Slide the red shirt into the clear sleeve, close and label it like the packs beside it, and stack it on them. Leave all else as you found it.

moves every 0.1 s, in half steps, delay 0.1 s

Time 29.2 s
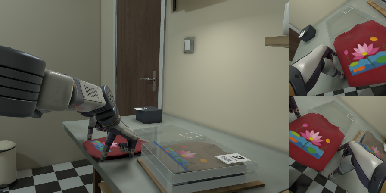C508 R480573433486599507580507560068t515488623i516599625m506544574r490540566l479539560e448506336 L456574483508599489419500441052t512499626i512407627m506456564r490457557l478458552e370550526

R515494495i504500500 L501494517t503501500r500501501
R510470492e497482491 L492486512501502498500t502502500i502495499m500500502r500500502
R507440497501498498500e496472488 L492478502t501507499i501489498m500501506r500500503l501502503
R505410503i497505499 L490468486504502498500t500510497i500485496m500501508r500501503l501502506
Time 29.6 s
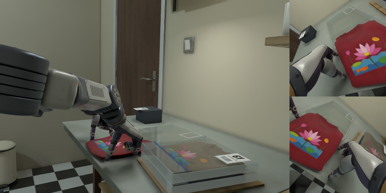C508 R484572434486599507579507560068t515488623i520598625m506544574r490540566l479539560e448505337 L457573486508599489419500442053t515501626i515410628m506456565r490458558l478459553e369549527

R504394505i496507499 L487466472505504496500t500509497i500487496m500500507r500502506
R508384513 L479476455508504495500t500506498
R512386522499498497500 L472492444508504495500r500501503l500500502
R526408545500496493500 L469504434509506494500t500501500r500500502
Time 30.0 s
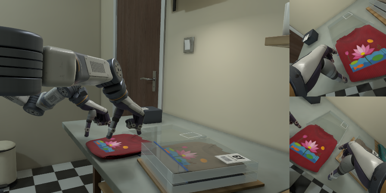C508 R485551435487599507579506561071t515488623i516605624m506544574r490540566l479539560e448499337 L455567482511599492418504443069t515511623i515399625m506456574r490460564l479461558e371548526

R542432570501496491500 L467506433509506494500e511510476
R555468588499496490500 L469506434509506494500e515508474
R563492598500494488500e535488597 L469506434509506494500e515508469
R563508601501494487500 L468508432509506494500e516512465
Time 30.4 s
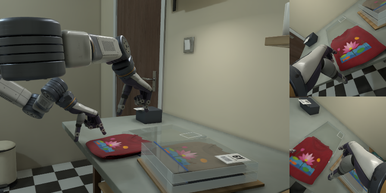C508 R493537447492599507578502563071t515488623i516604625m506544574r490540566l479539560e454494349 L448568469515599498416511447070t515513623i515399625m506456574r490460566l478461560e374550521

R563510601501494487500 L468506432510506492500e515510462
R562512600501494487500 L467506433510506492500e516510460
R563512598503494488500 L467506433509506494500e517508459
R564518599504494486500 L466510435510506492500
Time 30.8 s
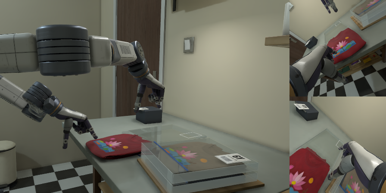C508 R506538467499600507575496567071t515488623i516604625m506544574r490540566l479539560e460493369 L442569455520598504415519452070t515512623i515399625m506456574r490460566l478461560e377552514

R564524596504494486500 L470516440511508490500
R554548583503494488500 L476528453511508490500
R543572566502496489500 L484540470511508490500
R529582540 L491542485510508492500
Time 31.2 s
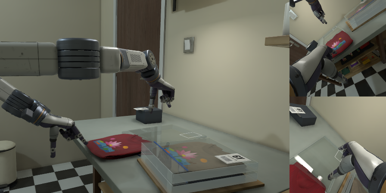C508 R518543486507599509571489570071t515488623i516604625m506544574r490540566l479539560e460498391 L436572444527596510414528458070t515512623i515399625m506456574r490460566l478461560e379555506

R517572521 L495534492506506494500
R507548507 L497520498502504497500
R502520501501500498500 L497510498501502498500
R500504500
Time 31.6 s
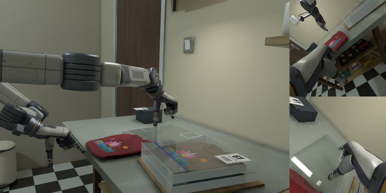C508 R522557492509599509570487570071t515488623i516604625m506544574r490540566l479539560e458505400 L435579442531594513414534463070t515512623i515399625m506456574r490460566l478461560e377557506

L500500500
hold
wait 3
Rt503502501i500504499m500500501
Rt528518502i502509497m500501514r500501503
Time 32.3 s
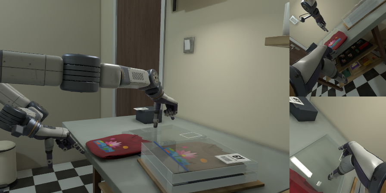C508 R522557492510599510570486570071t515488623i516604625m506544574r490540566l479539560e458505399 L435579442532594513414534463070t515512623i515399625m506456574r490460566l478461560e377557506

Rt554549492i505524487m498525543r499506530l500499511
Rt554576472i509530480m497576545r494545553l493518538
Rt521587455i509528478m499604509r487591534l483560538
Rt488567461i505516486m501580481r494591501l478578512
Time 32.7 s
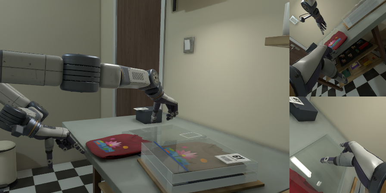C508 R522557492510599510570486570049t571535615i521625614m504573621r487549602l479540578e458505399 L435579442532594513414534463070t515512623i515399625m506456574r490460566l478461560e377557506

Rr501552482l488557490
Rt485514493i501504495r503516489l496527483
Rt491505498i501501498r502508492l502509492
R500504500m500501499r501506494l501505495
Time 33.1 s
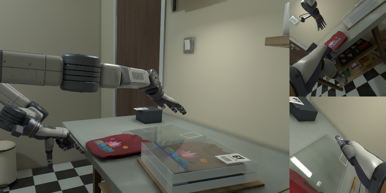C508 R522557492510599510570486570030t561601576i526639602m504652603r482638604l459618590e458505399 L435579442532594513414534463070t515512623i515399625m506456574r490460566l478461560e377557506

R500524500t497502499 L506500506500502500500e503492509
R500548500i500506493r500502498 L512500510500504500500
R500570500 L516500515500508500500
R502582501 L516500515500508500500
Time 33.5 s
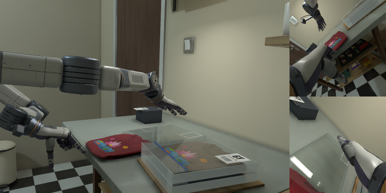C508 R522561492510599510570486570027t556604575i526638603m504653602r483644598l460623585e458507400 L436579443532594513413534464070t515512623i515399625m506456574r490460566l478461560e377556507

R500574500t501500500 L516500515500508500500
R500558500 L515500517500508500500
R500544500t499500500 L515500517500508500500
R498540499t497501500i501500500 L513500513500508500500
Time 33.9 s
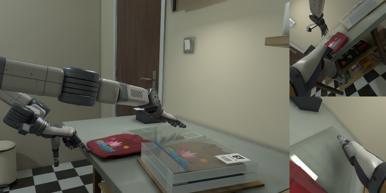C508 R522576492510599510570486570029t557603574i526641600m504653602r482645597l460623585e456515403 L439579446532594511411534469070t515512623i515399625m506456574r490460566l478461560e376554512

R479528496 L506500513
R454518489t499501500i501502497 L497500515
R438514486t501500500 L492502516
R434512484 L488502518i500494498e491496521
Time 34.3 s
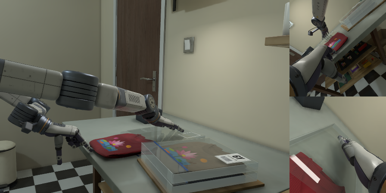C508 R519580491511599511570484570030t554604575i526644597m504656598r482646596l460623585e457516399 L440579449533594510410534472070t515512623i515399625m506456574r490460566l478461560e375553516

R433510485t501500500i501496503m501496505r500498502 L487500520
R433510485t502499500i502500499 L489500521i500496499
R433510485t499500500i501496503m501495506 L490500520
R434512484i502500497r500499502 L489502521
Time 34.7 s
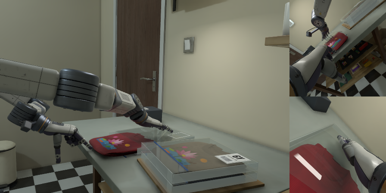C508 R507580489512599512570483570031t557604574i526643597m504656599r482645597l460623585e459516390 L438579452533594510410534472072t515513623i515394624m506456574r490460566l478461560e373552520

R434512484t499500500m500495506 L490500520
R434512484t501500500i502499499m500494506r500498502 L489502521
R433510485i501500499 L489500521
R436510485m501492508 L487502520
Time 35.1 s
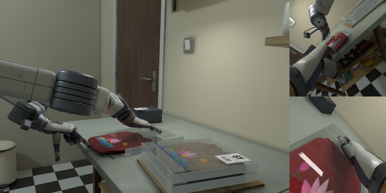C508 R494580486512599512570483570031t555604574i527643595m504656598r482646596l460623585e459516384 L435579456533594510410534472072t515513623i515394624m506456574r490460566l478461560e370552524

R436510485m501494507 L488500518i500501500e488492518
R434510484t501500500i499501501 L488502518
R434510484m501493508r501497503 L491500518
R438508486t499500500i499499502 L493502515i500499500
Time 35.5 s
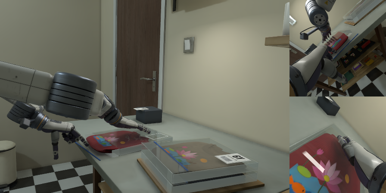C508 R482580484512599512570483570031t556604574i528644594m504656598r482646596l460623585e459518380 L433579460533594510410534472072t515513623i515396624m506456574r490460566l478461560e367551527

R461504491m502492509r501497504 L496500509
R486498496i500499502m502492509r501497504 Li500499500
R501498498i500499502m502492509
Ri500499501m501492509
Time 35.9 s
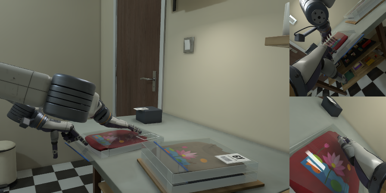C508 R474579482512599511570484570030t555604574i527644596m504655600r482644598l460623585e458518378 L431579462533594510410534472072t515513623i515394624m506456574r490460566l478461560e365551529

Rm501492509
Rr500500501
hold
Rr500500499
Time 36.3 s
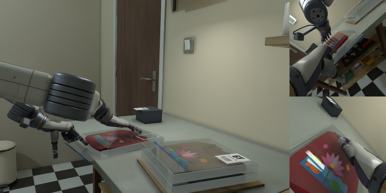C508 R475579482511599511570484570029t555604574i527643597m505653603r483643600l460623585e459518378 L431579462533594510410534472072t515512623i515394624m506456574r490460566l478461560e365551529

Rr500502497
Rr500502498
Rm500493507
hold
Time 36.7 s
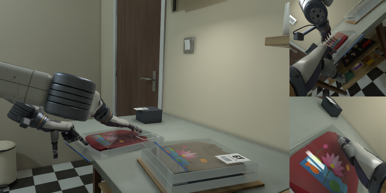C508 R475579482511599511570484570029t555604574i527643597m505653603r483645597l460623585e459518378 L431579462533594510410534472072t515512623i515394624m506456574r490460566l478461560e365551529

hold
Rm500494506 L514502483
L526502467
L534502455e537504457
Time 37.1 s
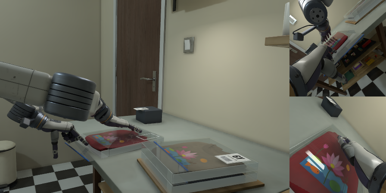C508 R475579483511599511570484570029t555604574i527643597m504653603r483645598l460623585e459518378 L432579461533594510410534472072t515512623i515394624m506456574r490460566l478461560e366551528

L533500460e535500461
L534500477e526496474
L534500496
L532498509
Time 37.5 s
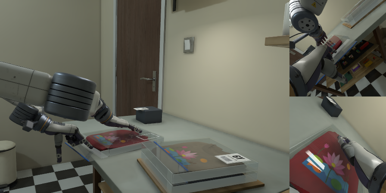C508 R475579482511599511570484570029t555604574i527643597m504653602r483645598l460623585e459517378 L439579454533594510410534472072t515512623i515394624m506456574r490460566l478461560e372551521

L524498511
Rm501494506 L499496494
L476496470
L485496435e525512450
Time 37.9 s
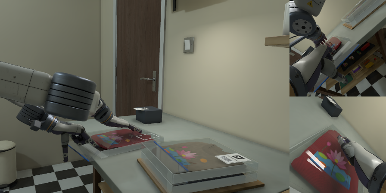C508 R475579483511599511570484570029t555604574i527643597m504653602r483645598l460623585e459518378 L443579455533594510410534472072t515512623i515394624m506456574r490460566l478461560e374551520

L511498414e543508423
L534500407e548502412
L542500417e540498416
L545500438e532494435
